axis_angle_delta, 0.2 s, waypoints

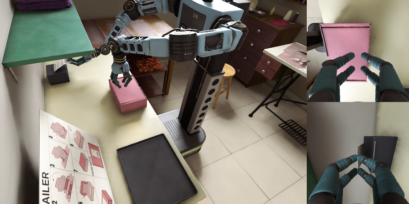R 725 -320 923, 99 -2 -14, -14 0 -99, 0, tips 19 -6 130, 19 5 130, -19 5 130, -19 -6 130. L 504 23 937, 0 0 -100, 100 -2 0, 14, tips 19 15 131, 19 -15 131, -19 -15 131, -19 15 131. Base. Camera 690 719 1517, -35 -62 -71, -90 42 7

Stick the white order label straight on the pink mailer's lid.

right position: -4.0 3.2 2.3; rotation: -0.30 0.95 0.11 0.5; thumb: 0.0 0.8 -0.4; index: 0.0 -1.4 -0.7; middle: 0.0 -1.3 -0.7; ring: 0.0 1.4 -0.7
left position: 0.0 0.0 0.0; gripper: 1.4; thumb: 0.0 0.0 0.0; index: 0.0 0.0 0.0; middle: 0.0 0.0 0.1; ring: 0.0 0.0 0.0
base: 0.0 0.0 0.0
